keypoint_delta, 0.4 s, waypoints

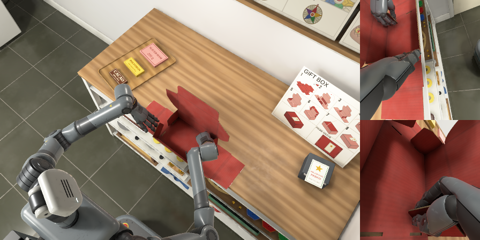R 85 1405 619, 28 95 11, -38 0 92, 0, tips 17 38 123, 24 51 124, 6 51 123, -13 51 119. L -256 1336 717, -35 93 8, -91 -36 21, 28, tips 58 -103 74, 33 -142 97, 6 -152 103, -22 -145 97. Base. Camera 2245, -3 88 48, 100 3 0

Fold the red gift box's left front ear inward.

R501516499499500495499501495t504532484i499482491m500493497r500499500 L552488481486485530486496514t500500500i500499499m500498499r500500499
